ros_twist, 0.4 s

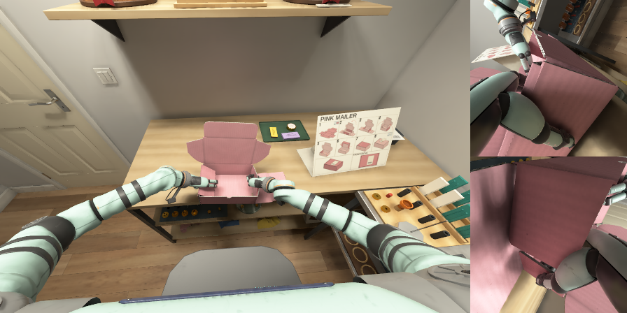R 469 -121 44, 80 -11 -59, 8 99 -8, 1, tips 9 31 104, 17 43 105, 4 45 105. L 430 101 55, 35 -13 -93, 3 99 -13, 62, tips 13 -6 106, 18 -81 106, 3 -81 105. Base. Head -4 49. Camera 72 -4 678, 64 -4 -77, -6 -100 0

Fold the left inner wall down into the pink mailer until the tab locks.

right_twist: {linear: {x: -0.001, y: 0.000, z: -0.002}, angular: {x: 0.00, y: 0.01, z: 0.00}}
right_gripper: {position: 0.000}
right_thumb: {thumb_x: 0.000, thumb_y: 0.005, thumb_z: -0.002}
right_index: {index_x: -0.001, index_y: -0.005, index_z: -0.003}
right_middle: {middle_x: 0.000, middle_y: 0.000, middle_z: 0.000}
left_twist: {linear: {x: 0.000, y: 0.000, z: -0.005}, angular: {x: 0.00, y: 0.00, z: 0.00}}
left_gripper: {position: 0.046}
left_thumb: {thumb_x: 0.002, thumb_y: -0.010, thumb_z: -0.002}
left_index: {index_x: 0.000, index_y: 0.003, index_z: 0.000}
left_middle: {middle_x: 0.000, middle_y: 0.000, middle_z: 0.000}
cmd_vel: {linear: {x: 0.000, y: 0.000}, angular: {z: 0.000}}
head: {pan: 0.00, tilt: 0.00}
